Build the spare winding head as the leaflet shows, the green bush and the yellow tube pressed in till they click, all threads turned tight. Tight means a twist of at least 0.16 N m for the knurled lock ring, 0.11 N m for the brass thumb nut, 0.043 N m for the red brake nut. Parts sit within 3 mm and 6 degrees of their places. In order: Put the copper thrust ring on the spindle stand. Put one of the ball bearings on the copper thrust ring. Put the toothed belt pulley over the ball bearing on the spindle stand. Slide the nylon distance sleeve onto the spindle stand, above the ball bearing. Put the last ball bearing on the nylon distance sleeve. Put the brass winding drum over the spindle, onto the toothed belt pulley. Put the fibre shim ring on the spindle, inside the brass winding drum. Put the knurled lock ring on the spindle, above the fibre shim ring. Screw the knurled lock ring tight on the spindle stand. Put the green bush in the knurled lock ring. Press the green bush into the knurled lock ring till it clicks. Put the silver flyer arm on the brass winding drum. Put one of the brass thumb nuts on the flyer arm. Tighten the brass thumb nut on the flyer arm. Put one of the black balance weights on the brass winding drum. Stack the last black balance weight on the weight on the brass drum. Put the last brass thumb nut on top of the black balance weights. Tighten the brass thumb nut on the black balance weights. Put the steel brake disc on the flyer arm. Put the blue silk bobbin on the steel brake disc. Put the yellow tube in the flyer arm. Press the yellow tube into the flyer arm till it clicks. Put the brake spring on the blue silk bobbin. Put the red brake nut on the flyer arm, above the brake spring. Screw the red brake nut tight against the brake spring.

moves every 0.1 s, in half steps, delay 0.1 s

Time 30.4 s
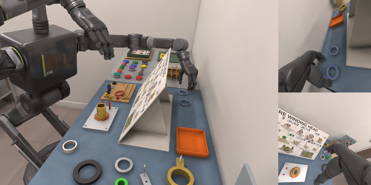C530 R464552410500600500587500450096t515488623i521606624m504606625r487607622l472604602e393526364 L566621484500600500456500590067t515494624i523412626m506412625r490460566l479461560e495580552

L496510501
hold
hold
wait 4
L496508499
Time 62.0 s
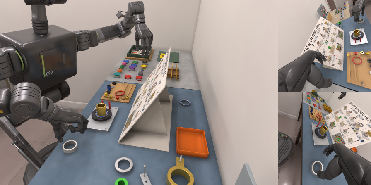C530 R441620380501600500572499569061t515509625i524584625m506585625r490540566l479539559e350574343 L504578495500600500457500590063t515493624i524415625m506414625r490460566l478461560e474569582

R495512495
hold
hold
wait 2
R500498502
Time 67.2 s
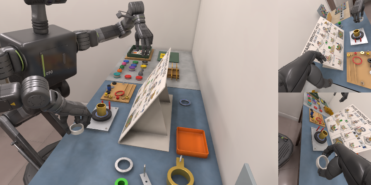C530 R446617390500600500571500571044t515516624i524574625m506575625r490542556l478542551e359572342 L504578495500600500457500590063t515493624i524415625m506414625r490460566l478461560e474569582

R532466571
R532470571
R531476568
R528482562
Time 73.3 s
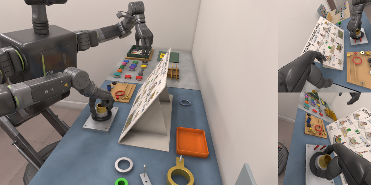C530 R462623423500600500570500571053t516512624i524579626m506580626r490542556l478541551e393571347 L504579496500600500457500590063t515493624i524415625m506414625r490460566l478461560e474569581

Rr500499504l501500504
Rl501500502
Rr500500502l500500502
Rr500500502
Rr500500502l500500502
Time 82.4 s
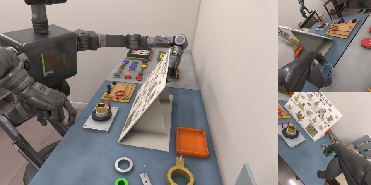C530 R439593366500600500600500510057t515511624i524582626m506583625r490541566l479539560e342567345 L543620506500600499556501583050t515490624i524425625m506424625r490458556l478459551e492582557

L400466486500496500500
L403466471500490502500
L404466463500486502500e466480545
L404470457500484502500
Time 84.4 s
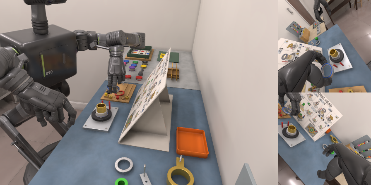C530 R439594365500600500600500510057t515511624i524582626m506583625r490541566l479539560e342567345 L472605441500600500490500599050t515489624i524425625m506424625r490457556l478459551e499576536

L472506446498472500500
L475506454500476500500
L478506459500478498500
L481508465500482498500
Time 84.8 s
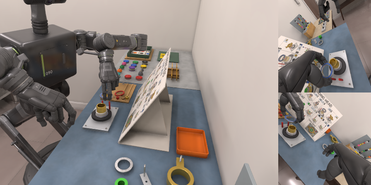C530 R439594365500600500600500510057t515511624i524582626m506583625r490541566l479539560e342566345 L466607429500600500470500595050t515489624i524425625m506424625r490457556l478459551e501573519

L485510472500484500500
L488510480498488500500
L492510487498492500500
L495508493
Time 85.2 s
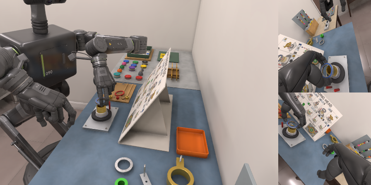C530 R439594365500600500600500510057t515511624i524582626m506583625r490541566l479539560e342566345 L462609423500600500459500591050t515489624i524425625m506424625r490457556l478459551e500573508

L496504499
hold
hold
hold
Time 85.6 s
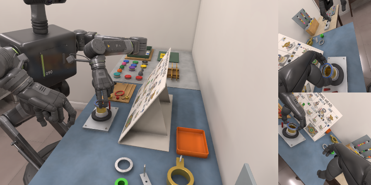C530 R439594365500600500600500510057t515511624i524582626m506583625r490541566l479539560e342566345 L462611421500600500458500591050t515489624i524425625m506424625r490457556l478459551e500574506

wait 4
L500500502
L501502504
L501504504
L501506504
L500508502
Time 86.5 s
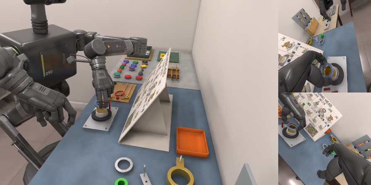C530 R439594365500600500600500510057t515511624i524582626m506583625r490541566l479539560e342566345 L462612422500600500458500591050t515489624i524425625m506424625r490457556l478459551e500575507

L498508502
L498508502
L498510502
L500510502
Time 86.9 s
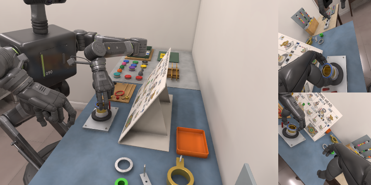C530 R439594365500600500600500510057t515511624i524582626m506583625r490541566l479539560e342566345 L462614422500600500458500591050t515489624i524425625m506424625r490457556l478459551e500576507

L500508502
L500508502
L500508502
L500510502
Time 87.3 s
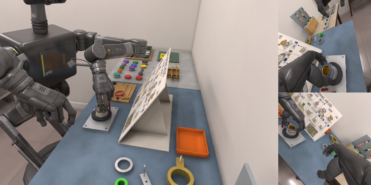C530 R439594365500600500600500510057t515511624i524582626m506583625r490541566l479539560e342566345 L462616422500600500458500591050t515489625i524425625m506424625r490457556l478459551e500578507

L500510502
L500508502
L498508502
L498506502
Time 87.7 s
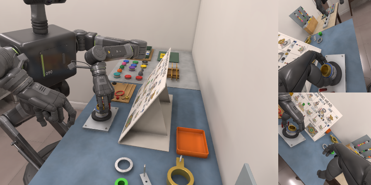C530 R439594365500600500600500510057t515511624i524582626m506583625r490541566l479539560e342566345 L462618422500600500458500591050t516490625i524425625m506424625r490457556l478459551e500579507

hold
hold
Lt499492499i500503500m500503500
Lt500497500i500501500m500501500
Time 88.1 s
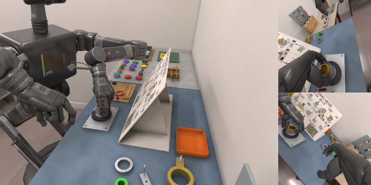C530 R439594365500600500600500510057t515511624i524582626m506583625r490541566l479539560e342566345 L462619422500600500458500591050t515490625i524425625m506424625r490457556l478459551e500580507

Lt500501500i500499500m500499500
Lt500501500i500499500
Lt500502500i500498500m500498500
Lt500502500i500498500m500497500
Lt500505500i500493500m500493500r500501501l500501501
Lt500503500i500492500m500493500r500502504l501503503
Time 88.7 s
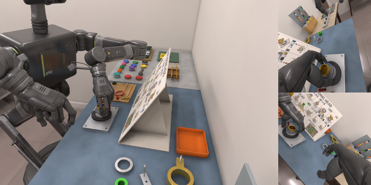C530 R439594365500600500600500510057t515511624i524582626m506583625r490541566l479539560e342566345 L462619422500600500458500591055t515492624i524422625m506421625r490457556l478459551e500580507

Lt500499500l501502505
Lr500501507
Ll500500502
Lr500500504l500499503
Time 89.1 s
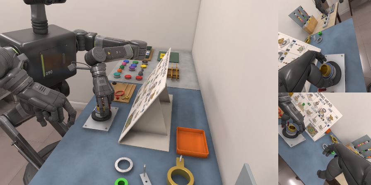C530 R439594365500600500600500510057t515511624i524582626m506583625r490541566l479539560e342566345 L462619422500600500458500591063t515493624i524415625m506415625r490459561l479461555e500580507

Lr500500502
Ll500500502
Lr500500501l500500501
Ll500500501
L501490504
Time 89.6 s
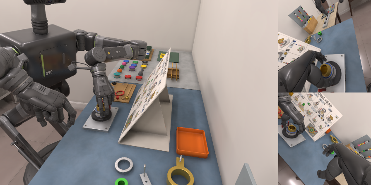C530 R439594365500600500600500510057t515511624i524582626m506583625r490541566l479539560e342566345 L462619422500600500458500591063t515493624i524415625m506415625r490460566l478461558e500580507

L501476504
L505462513e501470506
L514452530
L526446552500498500500
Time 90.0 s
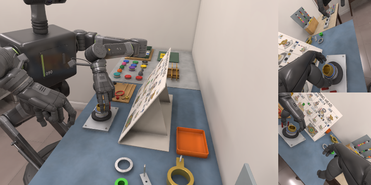C530 R439594365500600500600500510057t515511624i524582626m506583625r490541566l479539560e342566345 L462614423500600500458500591063t515493624i524415625m506415625r490459566l478460559e500577508

L537444570
L543444579
L544444583
L544448583
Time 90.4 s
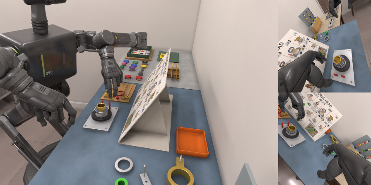C530 R439594365500600500600500510057t515511624i524582626m506583625r490541566l479539560e342566345 L471603437500600499457501590063t515492624i524415625m506415625r490459566l478460559e501572523

L544452583
L547452587e470482603
L547454587
L547456589
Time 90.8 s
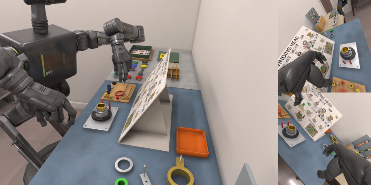C530 R439594365500600500600500510057t515511624i524582626m506583625r490541566l479539560e342567345 L480593454500600500457500590063t515492624i524415625m506415625r490459566l478460559e497568545

L547460589
L549462589
L549464589
L547468589
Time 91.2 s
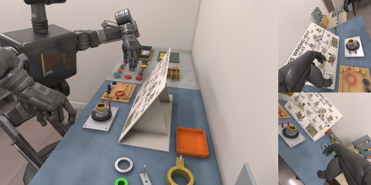C530 R439594365500600500600500510057t515511624i524582626m506583625r490541566l479539560e342566345 L491585472500600499457501590063t515492624i524415625m506415625r490459566l478460559e488568564

L547472589
L544476581
L537482566
L528486550
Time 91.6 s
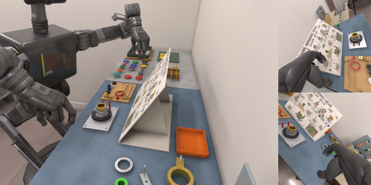C530 R439593366500600500600500510057t515511624i524582626m506583625r490541566l479539560e342566345 L500580489500600499457501590063t515492624i524415625m506415625r490459566l478460559e478569577

L519490535
L510494521
hold
L500498502
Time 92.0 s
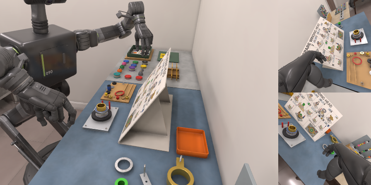C530 R439593366500600499600500510057t515511624i524582626m506583625r490541566l479539560e342566345 L504578495500600500457500590063t515492624i524415625m506415625r490459566l478460559e474570581

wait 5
L500498498
hold
hold
hold
B499497503
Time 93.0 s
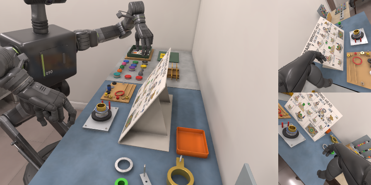C530 R439593366500600499600500510057t515511624i524582626m506583625r490541566l479539560e342566345 L504578495500600500457500590063t515492624i524415625m506415625r490459566l478460559e474570581

B496489513
B492477528
B487465543
R490500492502500500500 B484455555
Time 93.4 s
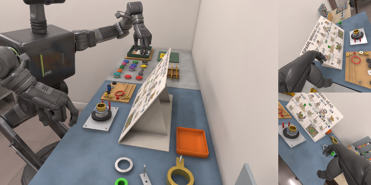C530 R441593366500600499599500514057t515511624i524582626m506583625r490541566l479539560e344566340 L501579498499600499453500588063t515492624i524415625m506415625r490459566l478460559e467570581

B482447564
B482441570
R502500502 B481439573
B481440573
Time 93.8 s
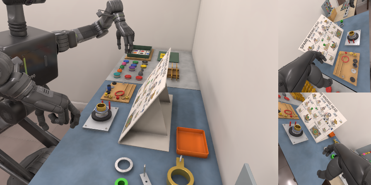C530 R443593362500600500595500532057t515511624i524582626m506583625r490541566l479539560e353567320 L477578503500600500438500578063t515492624i524415625m506415625r490459566l478460559e430570580

B482443570
B484448562
B486456553
B488467541
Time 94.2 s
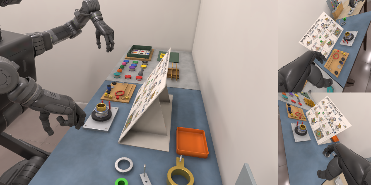C530 R447593359500600500586500551057t515511624i524582626m506583625r490541566l479539560e368566300 L452578504500600500423500564063t515492624i524415625m506415625r490459566l478460559e390570570

B492479526
B497490512
hold
hold
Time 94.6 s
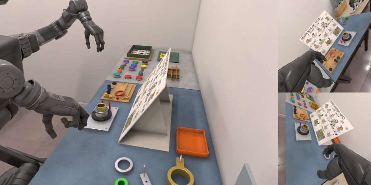C530 R449593358500600500582500558057t515511624i524582626m506583625r490541566l479539560e376566292 L442578502501600500418500557063t515492624i524415625m506415625r490459566l478460559e373570563

hold
hold
hold
hold
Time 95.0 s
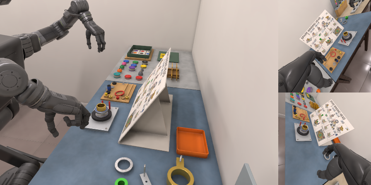C530 R450594359500600500582500558057t515511624i524582626m506583625r490541566l479539560e376566292 L443578503500600500418500557063t515492624i524415625m506415625r490459566l478460559e374570563

hold
hold
R510488498500502500500t500495500i500505500m500505500
R524478496500506500500t500490500i500511500m500511500
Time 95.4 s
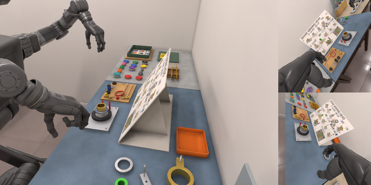C530 R450594358500600500582500558057t515511624i524582626m506583625r490541566l479539560e376566292 L442578503500600500418500557063t515492624i524415625m506415625r490459566l478460559e374570563

R548476493500512500500t500485500i500515500m500515500
R572484491500518500500t500488500i500512500m500512500
R593494487500522500500
R609500484500526500500
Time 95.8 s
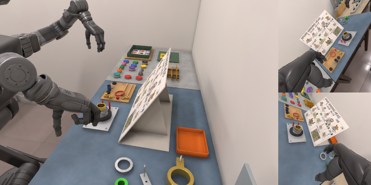C530 R459590357500600500586500551087t515496625i524598626m506598626r490541566l479539560e383564295 L442578503500600500418500557063t515492624i524415625m506415625r490459566l478460559e374570563

R615510483500528498500e567486534
R615518483500528498500e566486539
R611524483500528498500e565494541
R609530484500526498500e568500546
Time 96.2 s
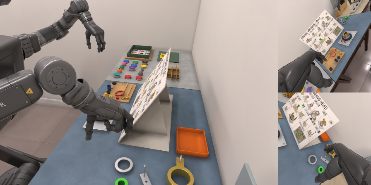C530 R482592353499600500594501534091t515494624i524600626m506600626r490541566l479539560e397562301 L443579503500600500418500557063t515492624i524415625m506415625r490459566l478460559e374570563

R607540482498526498500e566504551
R605544483498526498500e563504555
R603550485500526498500
R599556486500526498500
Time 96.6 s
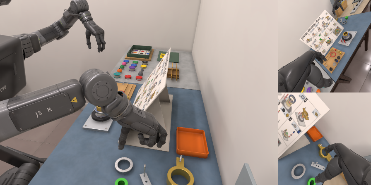C530 R505600350499600500599501516091t515494624i524600626m506600626r490541566l479539560e411562312 L443578503500600500418500557063t515492624i524415625m506415625r490459566l478460559e374570563

R595560484500524498500
R591560485499522496500
R575558488499518496500
R555552490498514498500
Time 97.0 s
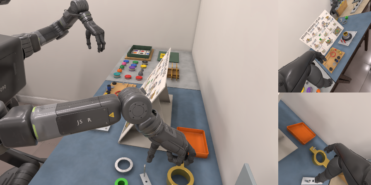C530 R525612346499600501600501499091t515494624i524600626m506600626r490541566l479539560e424567327 L443579503500600500418500557063t515492624i524415625m506415625r490459566l478460559e374570563

R533538492498510498500
R518526497500506498500
R506514497
hold
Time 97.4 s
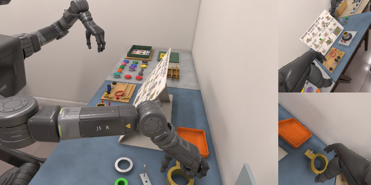C530 R533620345499600500600501492091t515494625i524600626m506600626r490541566l479539560e431572339 L443578503500600500418500557063t515492624i524415625m506415625r490459566l478460559e374570563

hold
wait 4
R498498498
hold
hold
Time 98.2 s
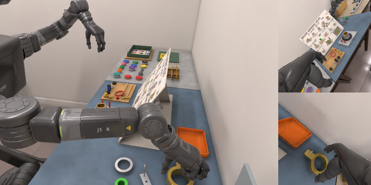C530 R534621345500600500600500491091t515494625i524600626m506600626r490541566l479539560e431572339 L442578503500600500418500557063t515492624i524415625m506415625r490459566l478460559e374570563

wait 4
R496506499
R496516499
R496524499
R496522499
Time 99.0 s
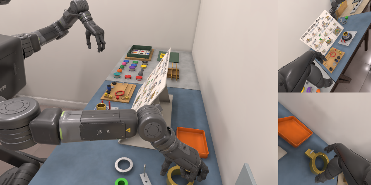C530 R533624345500600500600500491091t515494625i524600626m506600626r490541566l479539560e431573339 L442578503500600500418500557063t515492624i524415625m506415625r490459566l478460559e374570563

R496518499500502500500
R498512498
hold
R498500500
